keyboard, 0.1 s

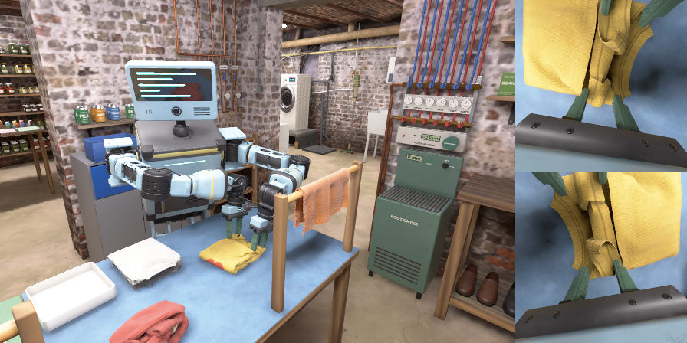R -93 622 1057, -6 98 -21, -62 -20 -76, 44. L 7 622 974, -21 98 -7, 60 19 78, 44. Base. Camera 1478, 0 32 95, 100 -1 0

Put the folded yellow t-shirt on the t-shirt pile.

R> d5 r1 w8 i2 l2 L> d5 r1 w8 i2 l2
